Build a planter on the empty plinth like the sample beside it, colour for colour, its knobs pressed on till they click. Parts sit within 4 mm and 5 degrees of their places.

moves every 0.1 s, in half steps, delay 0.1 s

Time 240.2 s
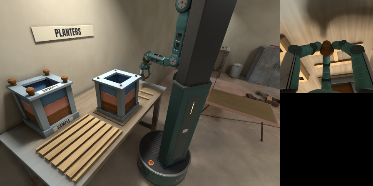C530 R518627549500600501534501406028t500479652i520511652m481511652e572565487

R477434403498466501500
R477434403498466499500
R477434403498466499500
R477434405498466501500
R477434403498466501500
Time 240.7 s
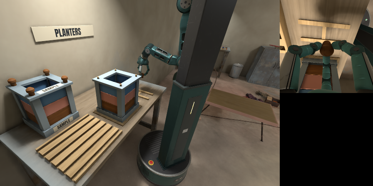C530 R512608523501600501562501421027t500479652i520511652m481511652e582564483

R477434403498468499500
R477434403498468499500
R476434401498466499500
R474434401498466501500
R474436399498466501500
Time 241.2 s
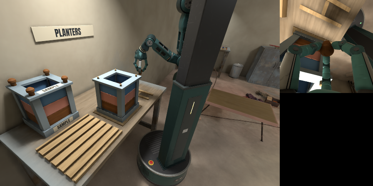C530 R506590496501600502583500445027t500479652i520511652m481511652e578565489

R476440401498466499500
R478450409498468499500
R479464421498474499500
R486490446498482501500
R492512469498488501500t500513494i483489491m515492492
